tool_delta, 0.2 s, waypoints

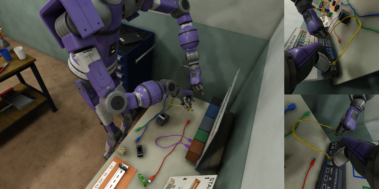R 281 746 660, 43 82 -38, 68 -2 74, 2, tips 15 35 124, 16 58 125, 7 45 63, -11 43 56. L 372 747 792, 53 82 -23, 37 2 93, 1, tips 15 -35 124, 16 -58 125, 6 -45 64, -10 -43 56. Base. Camera 1526, 2 70 71, 100 -2 0

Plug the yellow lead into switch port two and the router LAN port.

R503546537491500488499t501512495i502488495r500500500 L505511519511501516499t501487496i502513495m500500500r500500500 B500500500
